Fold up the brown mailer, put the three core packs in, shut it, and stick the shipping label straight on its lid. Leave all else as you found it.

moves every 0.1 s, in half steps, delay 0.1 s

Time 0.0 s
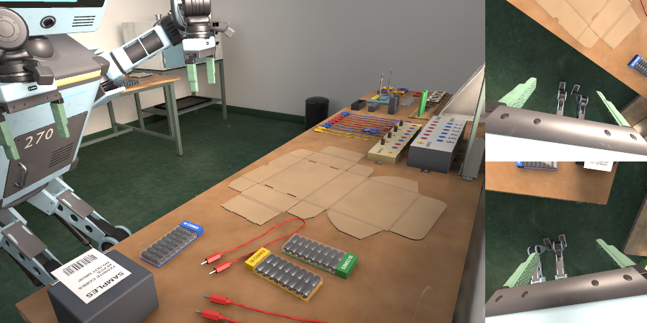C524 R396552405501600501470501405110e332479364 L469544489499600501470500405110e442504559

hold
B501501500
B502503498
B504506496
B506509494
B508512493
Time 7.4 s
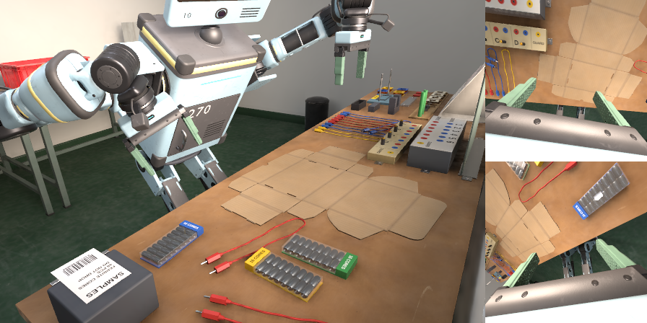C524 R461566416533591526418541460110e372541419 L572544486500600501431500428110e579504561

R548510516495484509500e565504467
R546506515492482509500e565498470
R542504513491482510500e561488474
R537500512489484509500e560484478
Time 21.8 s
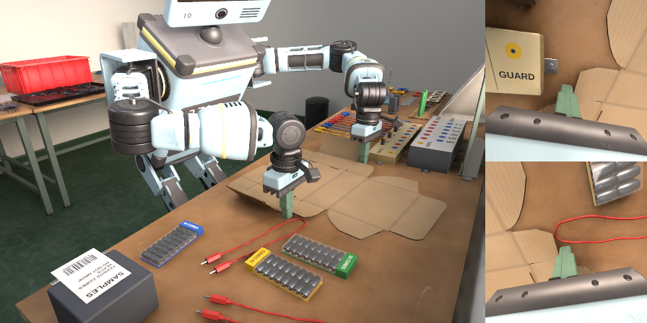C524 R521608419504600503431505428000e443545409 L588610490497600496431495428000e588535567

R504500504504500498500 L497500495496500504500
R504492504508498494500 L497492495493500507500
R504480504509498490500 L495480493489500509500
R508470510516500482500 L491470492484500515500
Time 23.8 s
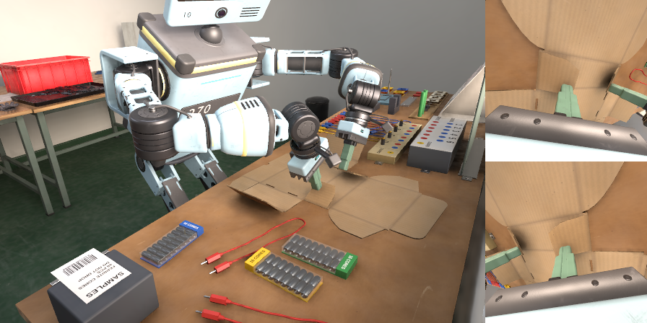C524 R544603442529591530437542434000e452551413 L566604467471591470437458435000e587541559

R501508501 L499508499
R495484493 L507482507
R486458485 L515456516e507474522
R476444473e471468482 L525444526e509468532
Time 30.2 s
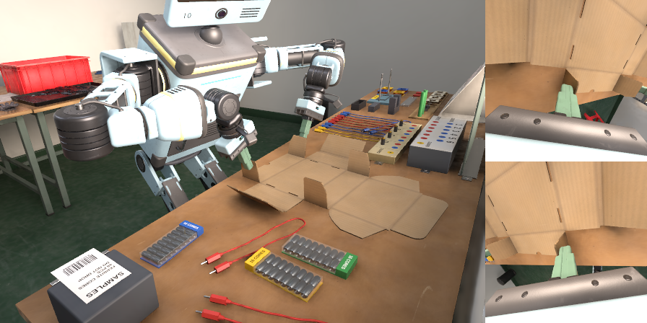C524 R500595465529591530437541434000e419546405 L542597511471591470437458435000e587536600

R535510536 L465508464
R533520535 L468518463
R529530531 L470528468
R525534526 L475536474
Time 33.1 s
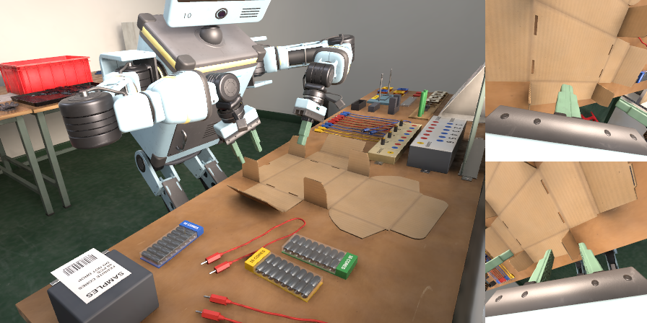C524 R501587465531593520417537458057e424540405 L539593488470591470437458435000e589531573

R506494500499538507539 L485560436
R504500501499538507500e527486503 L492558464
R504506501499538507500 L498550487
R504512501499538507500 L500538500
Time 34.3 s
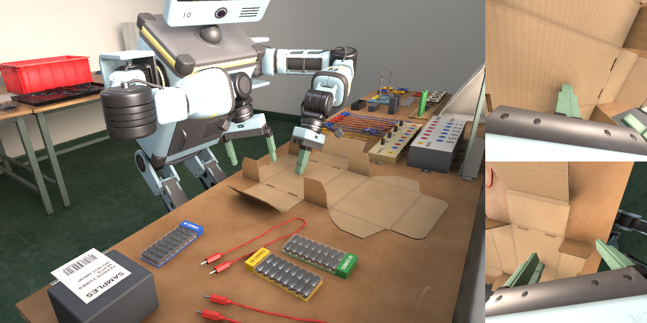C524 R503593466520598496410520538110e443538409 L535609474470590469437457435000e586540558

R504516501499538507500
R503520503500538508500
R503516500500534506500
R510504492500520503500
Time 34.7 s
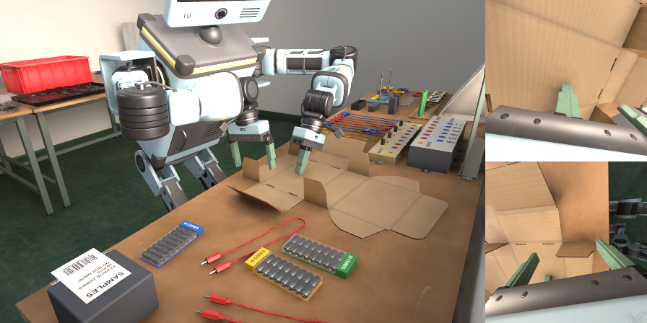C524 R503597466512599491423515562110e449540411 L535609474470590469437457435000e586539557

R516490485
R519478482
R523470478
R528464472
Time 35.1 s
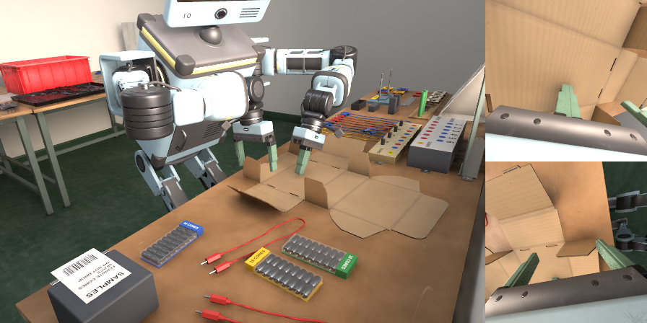C524 R505596464509599491429513569110e450539411 L536609474471590468437457435000e586539557

R538464464499500499500 L497518503503502500500
R544472457
R550482451
R552496448497500497500 L496518504
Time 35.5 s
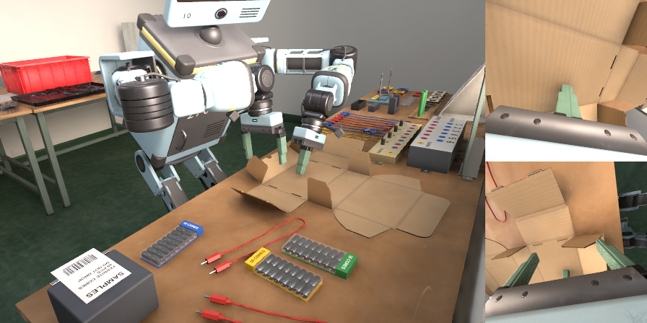C524 R512588458508599492429512569110e450535411 L536609474471590468437457435000e586539557

R554510446 L496512504503500500500
R548524452 L490478502498498496500
R539532460 L483440498494494489500
R520530478 L473410497489490482500
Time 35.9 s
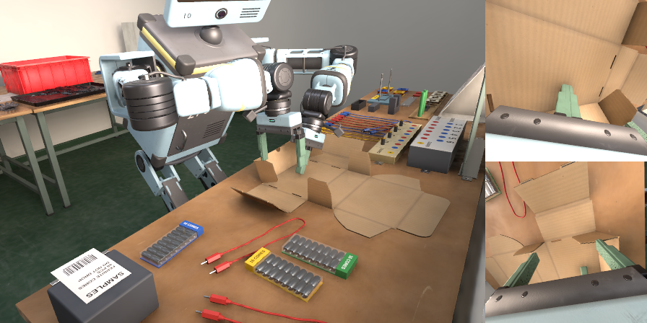C524 R522587448508599492429511569110e452535412 L535607474473591468437458435000e586538557

R505522491 L463408502488490478500
L450424511486490479500
L441448517486490479500e480448466
L453488517489492485500e481470464
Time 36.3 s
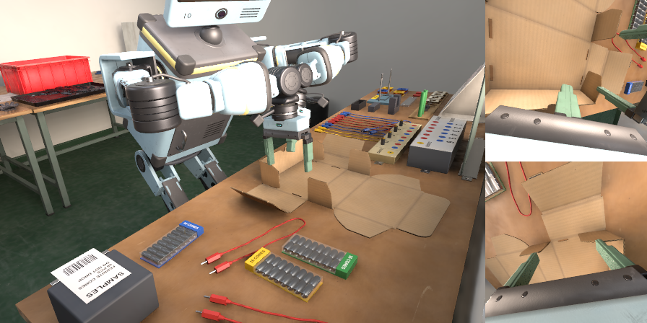C524 R525588446508599492429512569109e453536413 L528589474489590458436461434000e584526554

L468524512495496493500
L485540508499498499500
R500514497497498500500 L496538502
R512488487505498507500e509484505 L500524500
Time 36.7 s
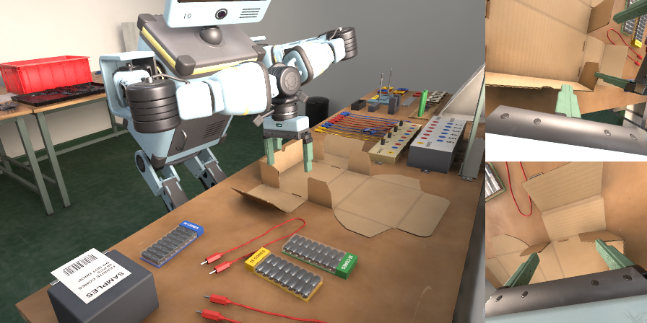C524 R525588446509599492429512569109e453536413 L520590477497588453435462434000e582524548

R527464473514498515500e523478513
R542462460519500520500
R547484454522500523500 L505520497
R546508455522500523500
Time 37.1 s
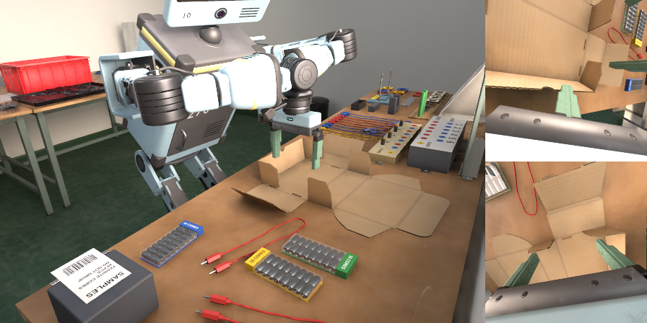C524 R528583442500600499428501569110e458534416 L519591478497588452435462434000e582525548

R540534461519500520500
R523564478515500513500
R505580494507500507500
R493556505
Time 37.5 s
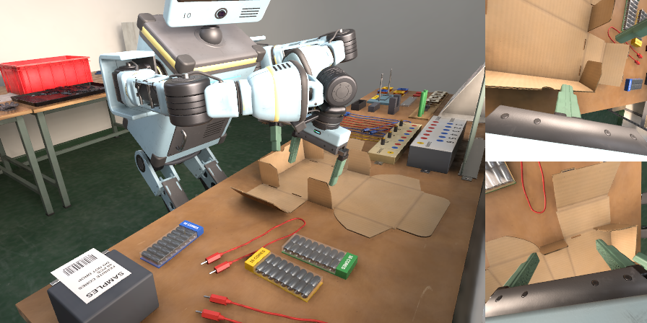C524 R537587434484598515430478568110e470538423 L519591478497588452435461434000e582525548

R485516514
R481496521
R477486522
R474478525
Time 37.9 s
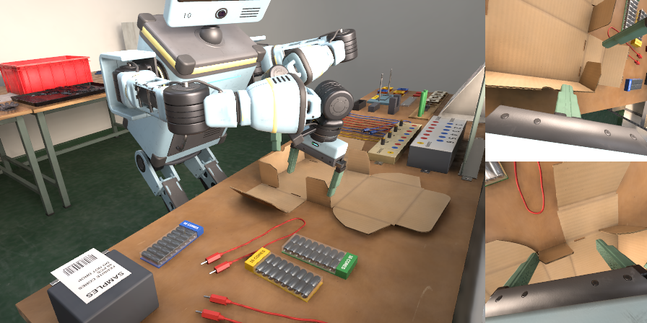C524 R536594434485598515430479568110e468541421 L519591478497588452435461434000e582525548

R468476530
R462476536
R460480539505498507494
R461490537
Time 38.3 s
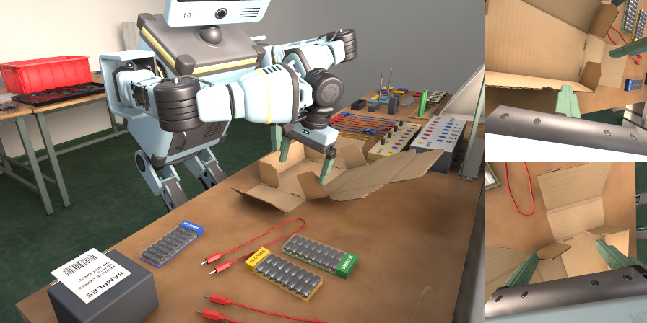C524 R531587440485598515430479568110e464538419 L519591478497588452435461434000e582525548

R464498535504500504483
R468510530501500501500
R472518526497500497479
R480526519492500490500
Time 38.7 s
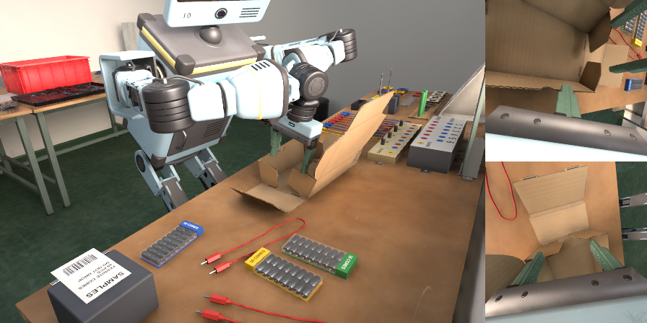C524 R524586447484598515430478568089e459538416 L519591478497588452435461434000e582525548

R485530514486498485485e478500488
R492530506482498481500
R500524500482500481500
R500524497491500489500
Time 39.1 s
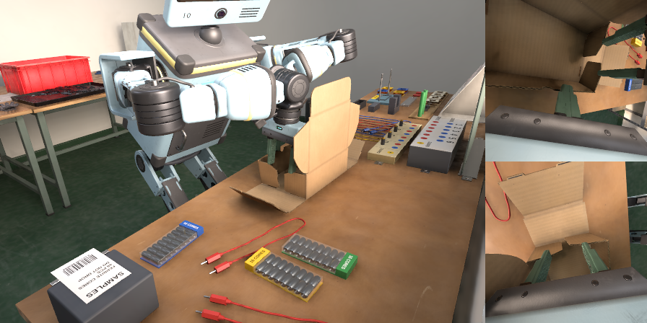C524 R520590450495600505428493569060e454538413 L519591478497587452435461434000e582525548

R497530500497500497500
hold
hold
L530494508506498505500
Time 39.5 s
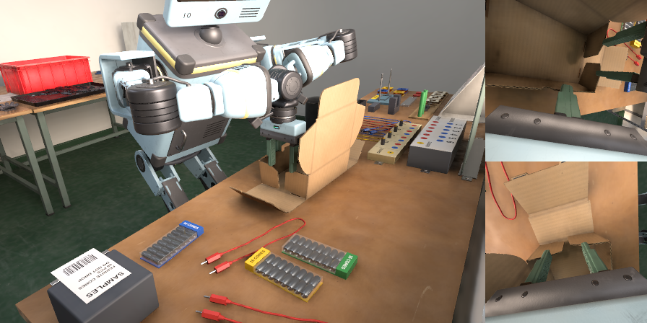C524 R521590449500600500428500569059e454538413 L520591477497587451435461434000e582525548

L559470518510498509500
L584464532508498510500
L587470541505500510500
L588486549506502508500e517504615
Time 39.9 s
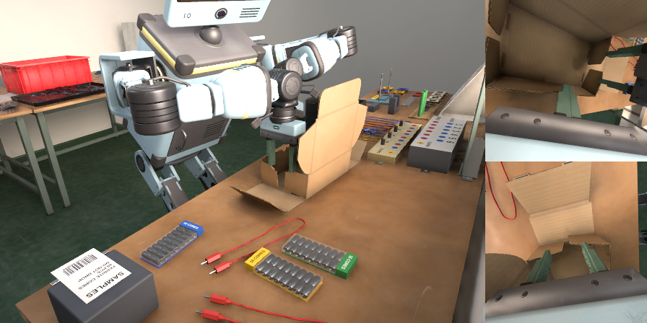C524 R521590449500600500428500569058e453538413 L530586481493589455438461432000e586523561

L589498553505502507500e507512609
L591504555503502505500e501520606
L589504556503502505500e494522597
L588504555503504505500e489520590
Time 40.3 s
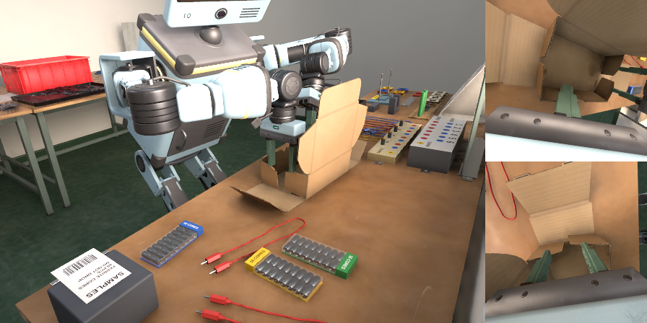C524 R521590449500600500428500569058e453538413 L546584491488590457439460432000e588526585

L588504555506504505500
L591506555506502505500
L588506555503502505500
L588506555503504505500
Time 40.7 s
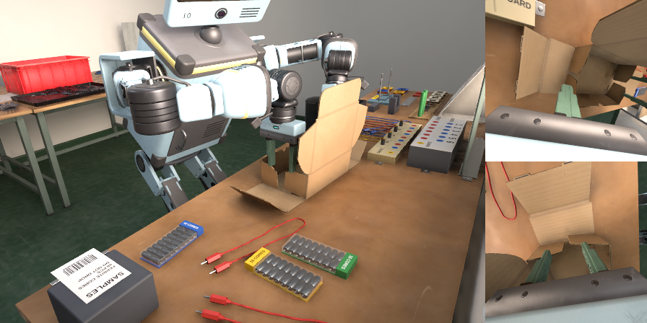C524 R521590449500600500428500569058e453538413 L565585504484590460439459432000e585530603

L586510553504504504500
L577532545504502504500e492512527
L563560535502502504500e495512514
L538584518
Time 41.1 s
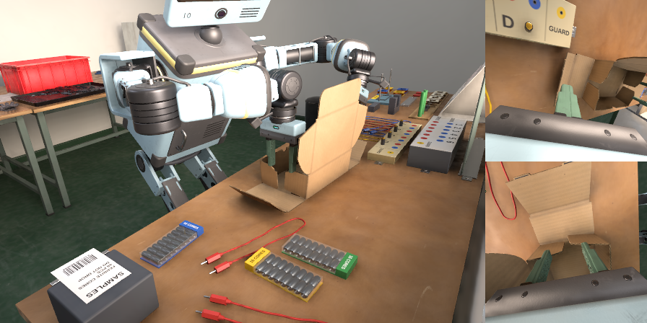C524 R521590449500600500428500569058e453538413 L584587516479590462440458432000e582534612

L511590499
L482564475
L464532457
L458516448
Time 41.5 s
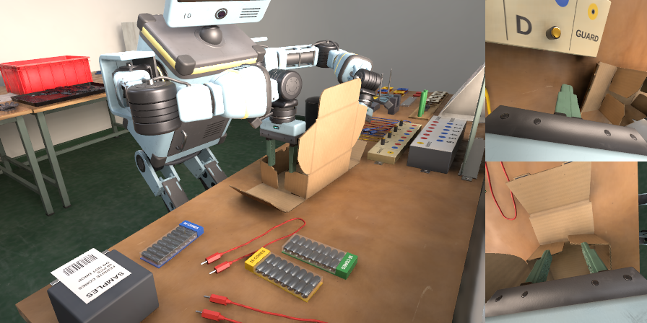C524 R521590449500600500428500569058e453538413 L589605518477590463440457433000e583538611

L461516451
L465514458501500501500e512496463
L471508466e509494466
L483498477e506494476
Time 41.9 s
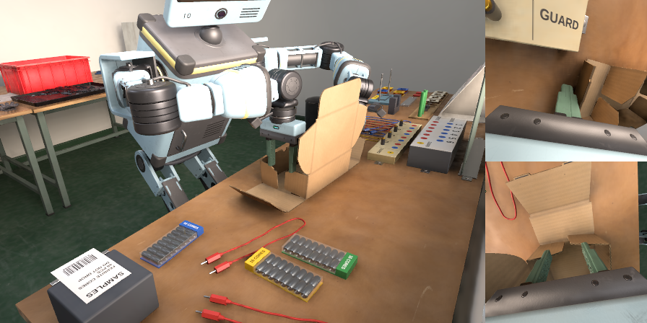C524 R521590449500600500428500569058e453538413 L580608508477590464440458432000e586538602

L489492488
L489480488
L485468484
L482458478497500500500
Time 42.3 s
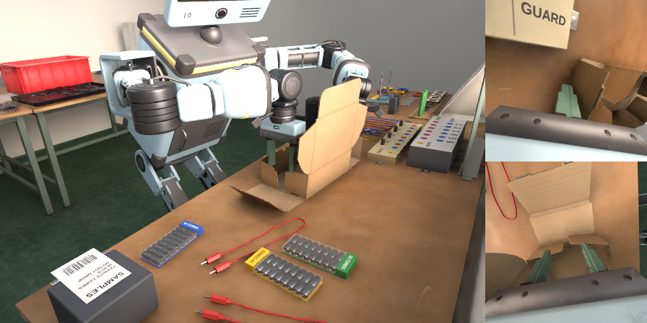C524 R521590449500600500428500569058e453537413 L578606505478591464440458432000e587537599

L479458476494498497514
L477462474496498496500
L477468474496498496533
L479478476496498496500
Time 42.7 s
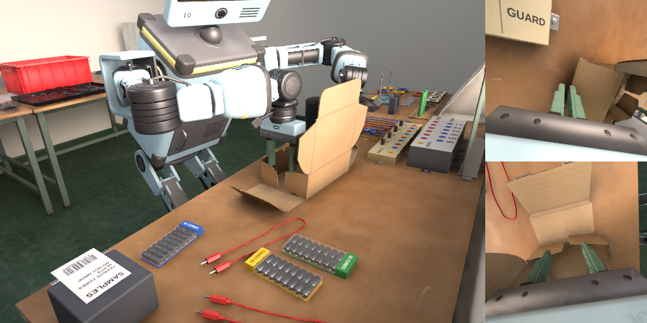C524 R521590449500600500428500569058e453537413 L575596502480590462440458432014e587534598

L483484477497498497524
L482486475
Re500514500 L479486473503500497518e504482469
L479490473505500494500e504476460
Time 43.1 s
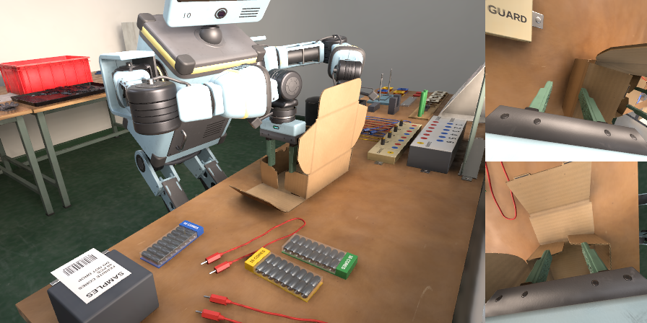C524 R521590449500600500428500569058e453538413 L570592497482590460440458432052e588532595

L479494473504498493503
L476500467501496487500
L474502460496494480494
L472508459496492475500
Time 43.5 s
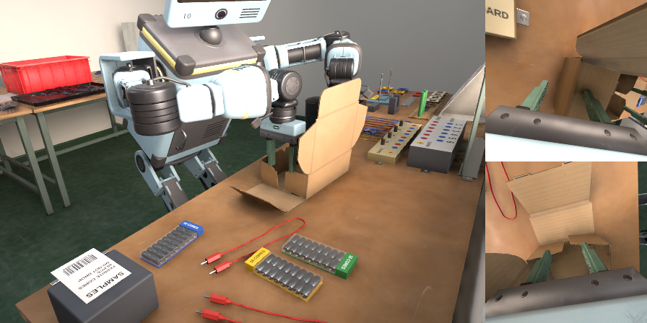C524 R521590449500600500428500569058e453538413 L565590491489592462438464430068e588528586

L475514462497492470488
L486522471503494467500
L496530483507494466490
L505534497511496464500
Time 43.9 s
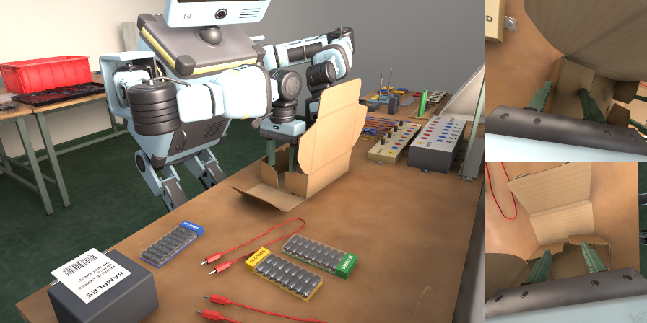C524 R521590449500600500428500569058e453538413 L560593484511591461435476428055e588524572

L504538498511498467486e488496435
L507540504507498474500e492504455
L506544503502500486490e499512477
L509536508500502494484
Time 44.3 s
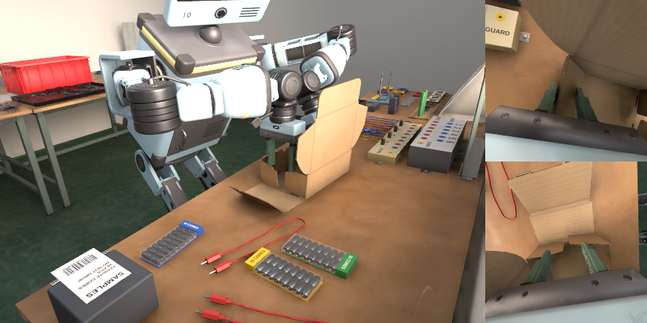C524 R521590450500600500428500569058e453538413 L562597484533588467434497425034e586523561

L506530508500502500485
L505528507
L502526504504498501492
hold
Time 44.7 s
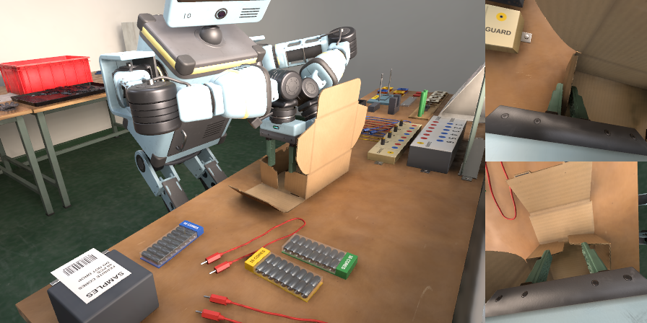C524 R521590450500600500428500569058e453538413 L564601486537586465433499426015e586525562

L499520501
L499528501
L499536501
L497542500
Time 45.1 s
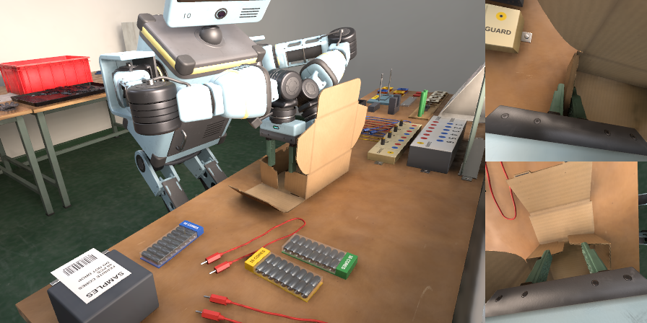C524 R521590450500600500428500569058e453538413 L564602486538586465432499426010e586525562

L497544500
L499546499
L499542499
L500544500
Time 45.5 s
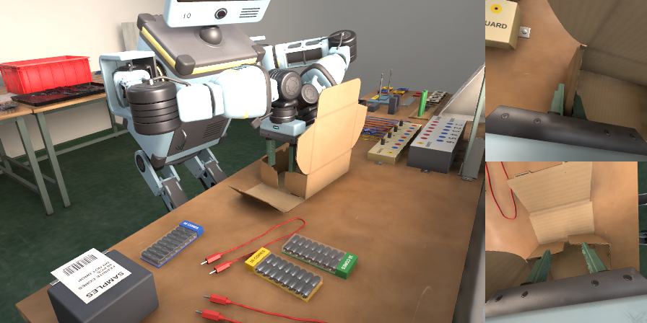C524 R521590450500600500428500569058e453538413 L564606487538586465433500426010e587528561

L501546499
L501544499
hold
hold
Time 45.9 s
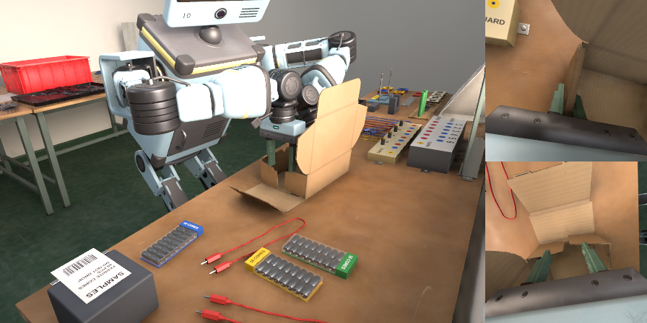C524 R521590450500600500428500569058e453538413 L564607487536587466433499426010e587528561

R501500490500486497484 L503530497
R503474481500470492471 L503524497
R503454473498464487500 L503522497
R494456471499462489491
